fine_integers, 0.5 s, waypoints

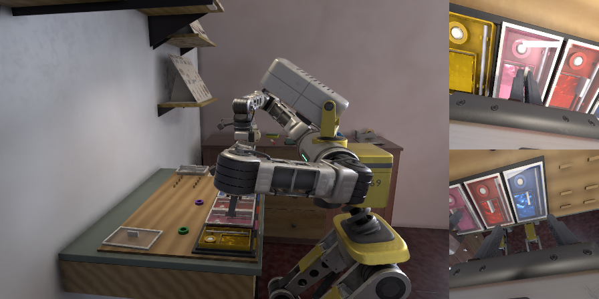R 314 -155 171, 0 0 -100, -7 -100 0, 80. L 347 48 58, 21 -2 -98, -8 -100 0, 4. Base. Camera 296 911 479, 8 -97 -24, -100 -8 -2
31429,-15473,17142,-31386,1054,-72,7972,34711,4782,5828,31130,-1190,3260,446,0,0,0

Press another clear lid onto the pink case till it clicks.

31412,-15457,17147,-31385,1055,-70,7972,34700,4770,4459,31129,-1194,3269,0,-2,-12,-3
